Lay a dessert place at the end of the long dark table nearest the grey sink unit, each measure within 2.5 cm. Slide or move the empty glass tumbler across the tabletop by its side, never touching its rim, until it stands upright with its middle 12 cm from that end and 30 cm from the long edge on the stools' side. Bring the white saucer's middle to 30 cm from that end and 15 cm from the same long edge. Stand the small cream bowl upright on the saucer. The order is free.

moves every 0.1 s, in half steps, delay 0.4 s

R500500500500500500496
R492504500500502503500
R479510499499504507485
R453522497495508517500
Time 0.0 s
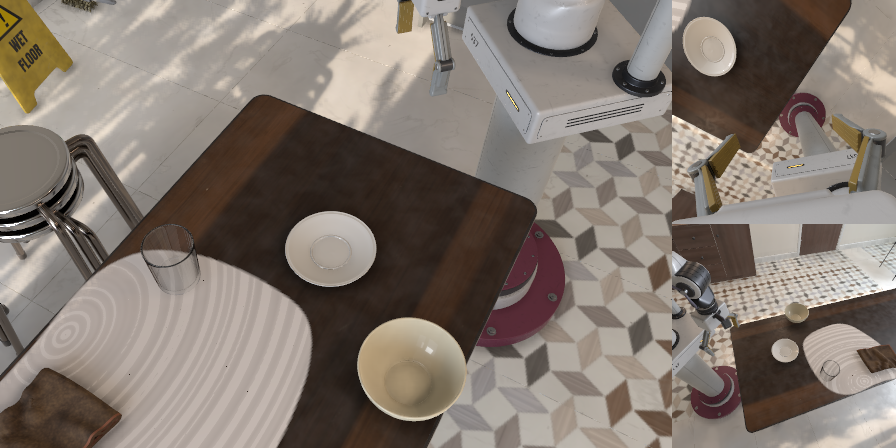C554 R532672456500600500472500596144

R423534497491514527484
R396546491483518536500
R379554486477520542500
R385556480473520541479
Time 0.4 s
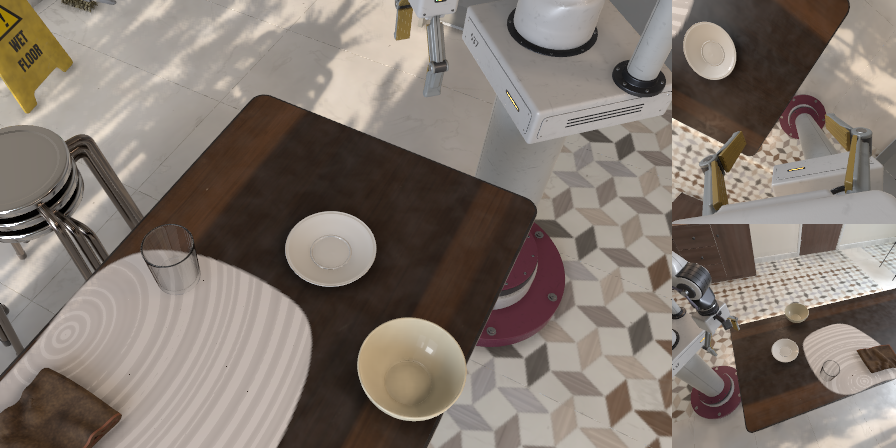C554 R530673456498600500474500596129

R407550476473516535500
R428542474473510526500
R440538474474508522500
R447538478477508519480
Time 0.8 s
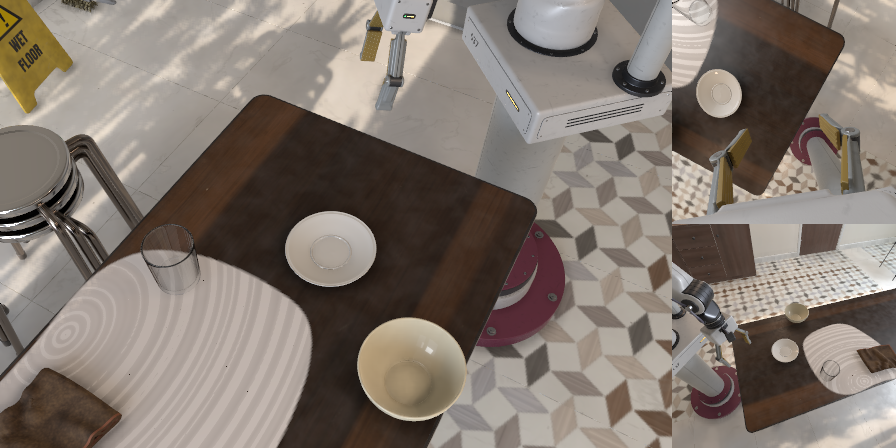C554 R513681454477597491484505599109

R464536477476506514500
R478532477476504508500
R488532475475502504500
R491532472476502502500
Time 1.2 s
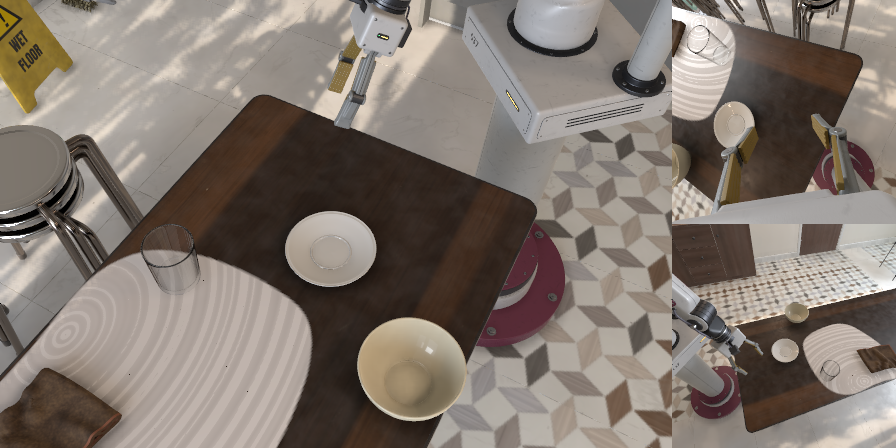C554 R500689450462590479489518598088

R491532475479502502500
R491534475477502501483
R499548463465502497500
R510562449452504493468
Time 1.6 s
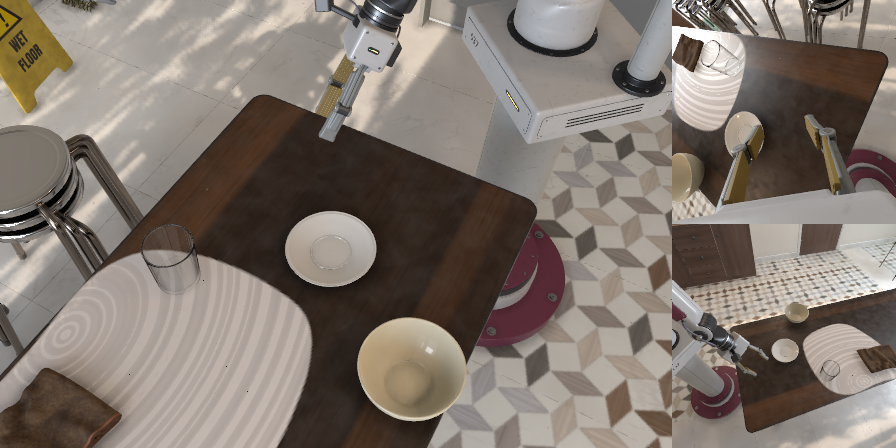C554 R496695446457584468490531595072

R525568444440506485500
R539564444437506479472
R548554452437506474500
R552544456440506471493
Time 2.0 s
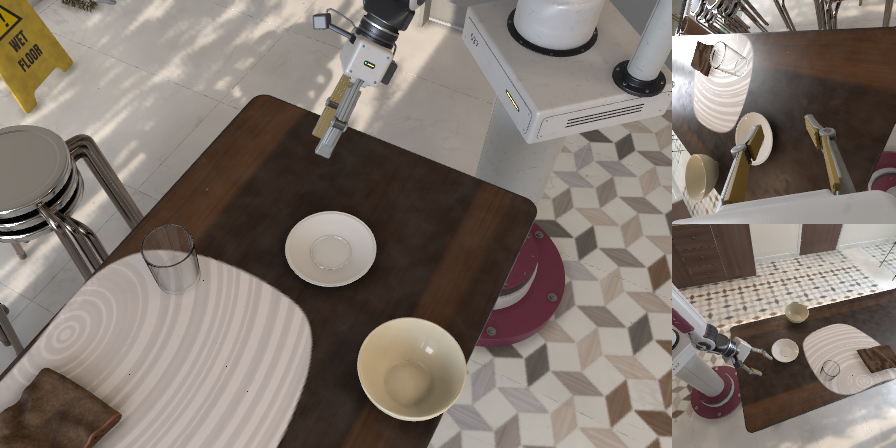C554 R495701440456578455492546588066

R549532469445508471500
R543522477454506473500
R529512489468504481500
R517506494481502491500
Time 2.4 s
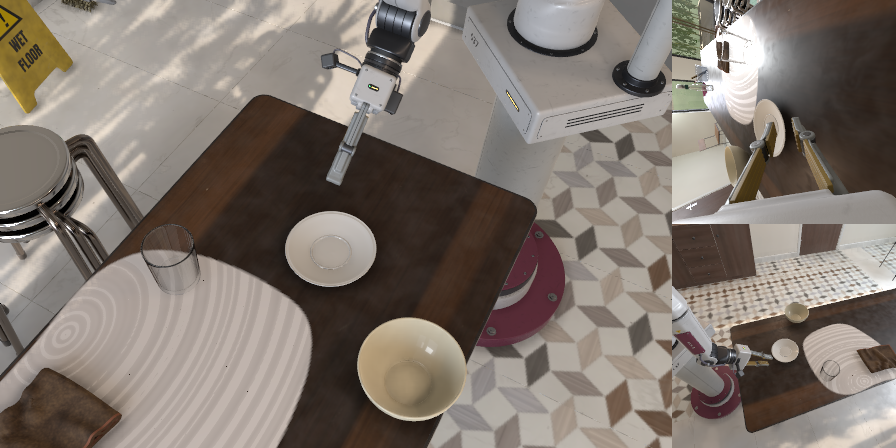C554 R501712431462562432503575567024

hold
hold
hold
hold
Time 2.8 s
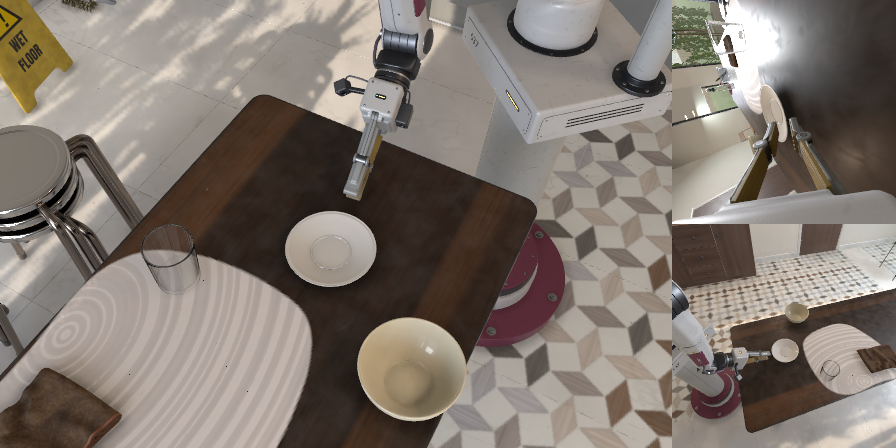C554 R508716427468548419516587546021

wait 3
R497506494
R495512487
R491520478
R488522472
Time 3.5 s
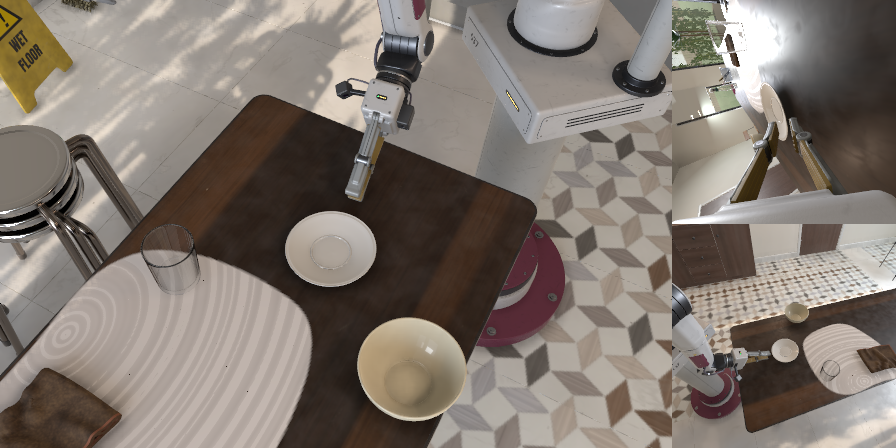C554 R508716427468547418517588544021

R485518467
R486512465
R486506465
R489504468
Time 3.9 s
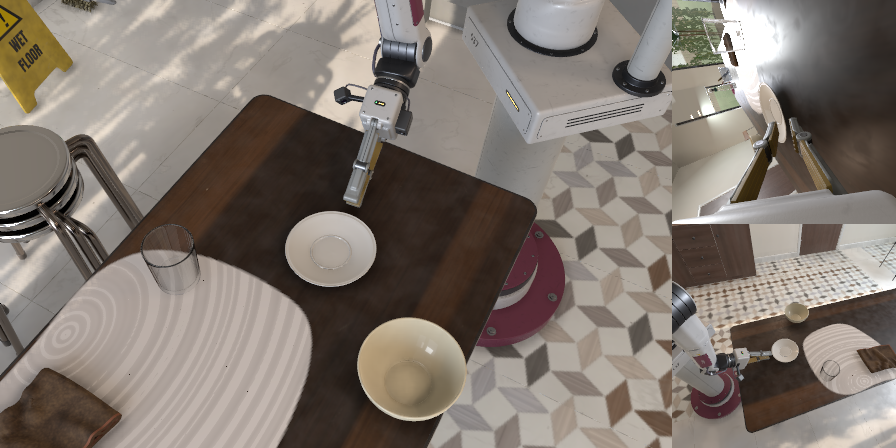C554 R507718424468547418517588544021

R491502478
R494500486
hold
hold
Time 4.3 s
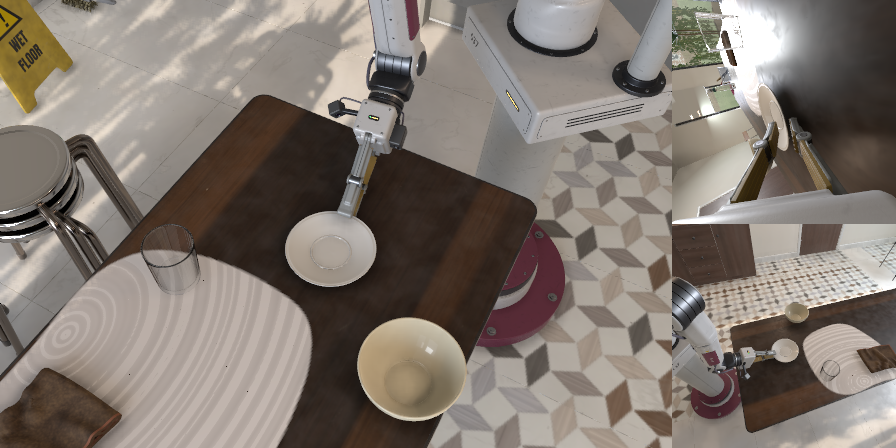C554 R505720418468547418517588544021

hold
R500500500500500500479
hold
hold
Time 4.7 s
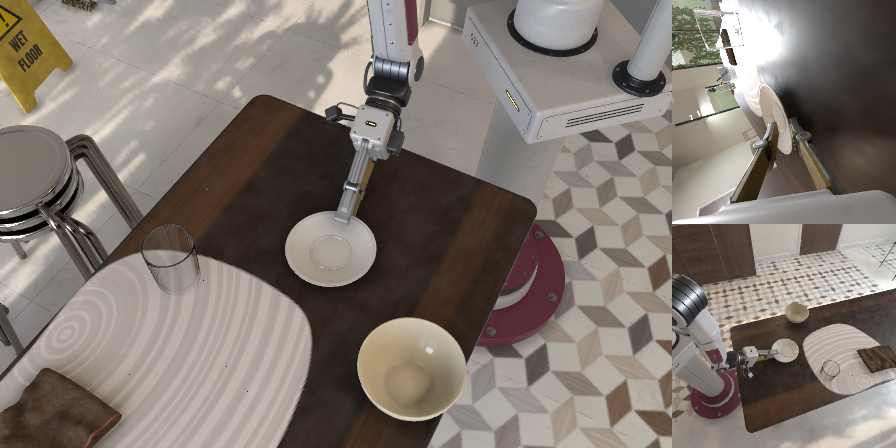C554 R504720416468547418517588544021

hold
hold
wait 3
R500496500
R500490500
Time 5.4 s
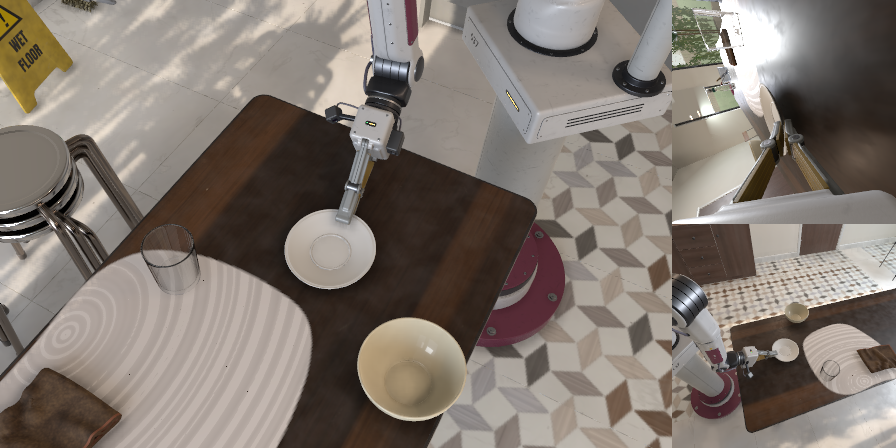C554 R504720416468547418517588544002

R500476500
R500464500
R500458500
R500464500
R500474500
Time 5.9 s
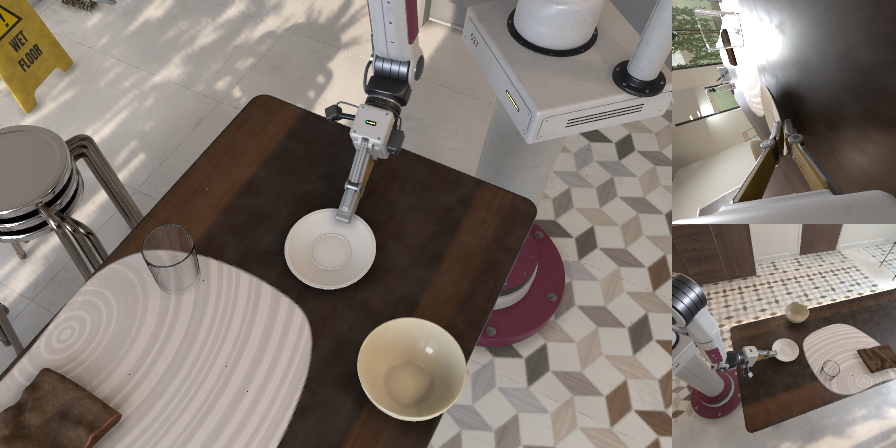C554 R504720416468547418517588544002

hold
hold
R500498500
hold
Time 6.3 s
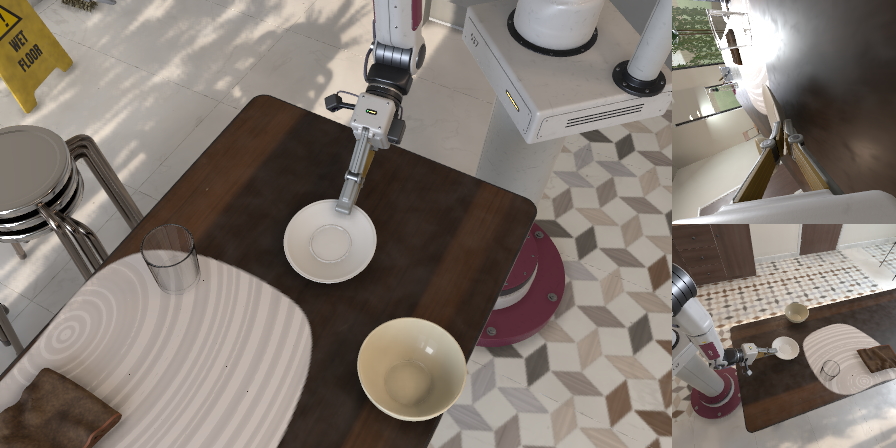C554 R504713416468547418517588544002

hold
R489496503497506500500
R473494508497512500500
R445490517500524500500
R423486524500532500500
R406488530500540500500
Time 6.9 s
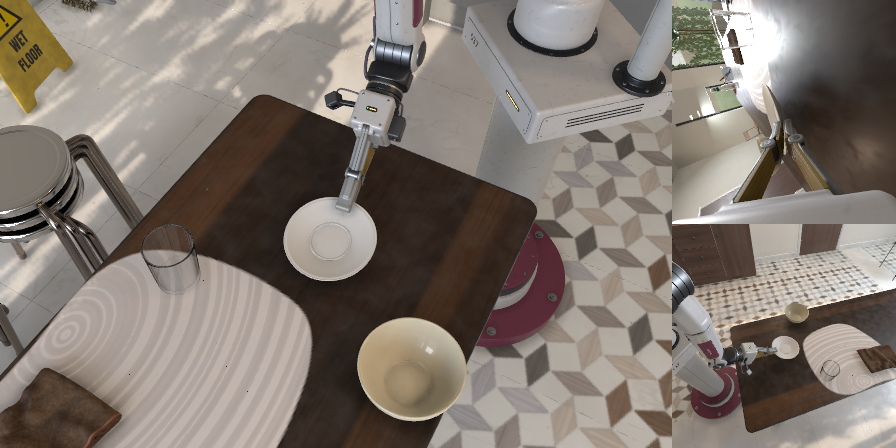C554 R504712416468547418517588544002

R398494533499544501500
R395504533499546501500
R399512532499544501500
R420528527500536500500
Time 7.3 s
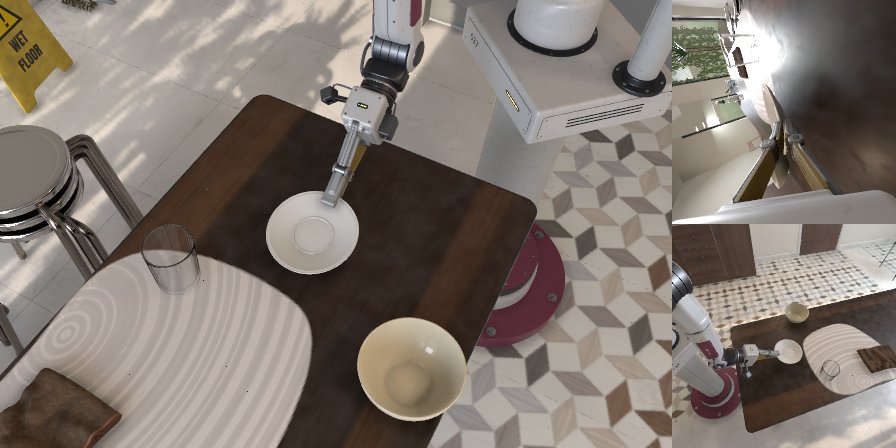C554 R496711418459547422522588542002

R444542519500526500500
R468546511499516501500
R486544503
R496530502
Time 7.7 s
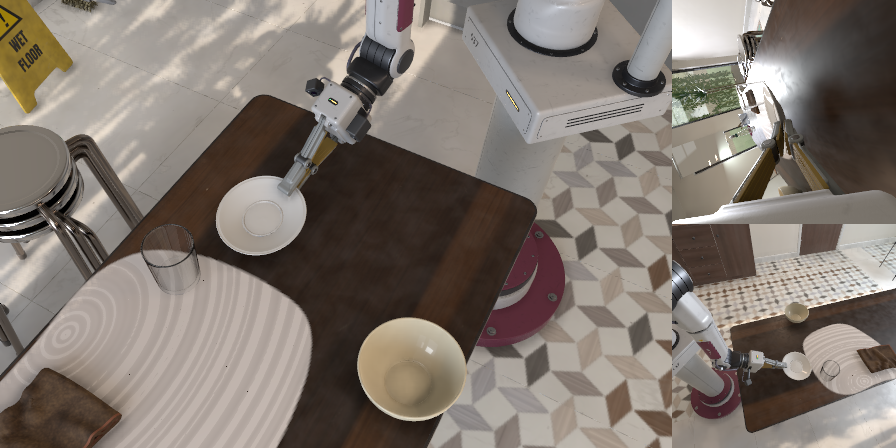C554 R478711424440547435532588534002

R500518500500500500514
R501508501501500499500
hold
hold
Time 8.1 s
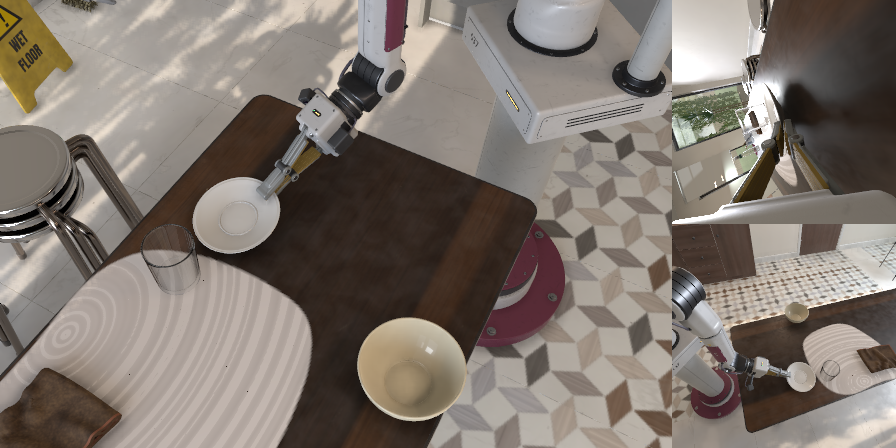C554 R471718426433547443536588530002

hold
R500500500
hold
hold
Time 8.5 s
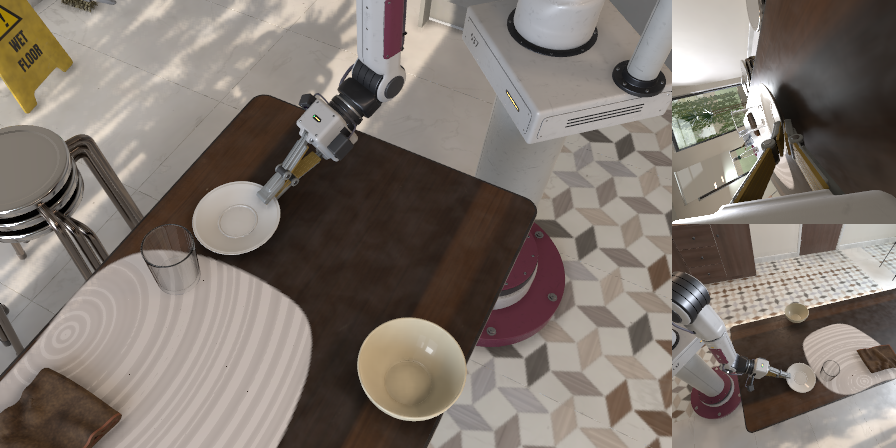C554 R471720427432547443536588530002

R510498510
R522492521501500501500
R535482533503498503503
R538472536507496507513
R519456521519490515500
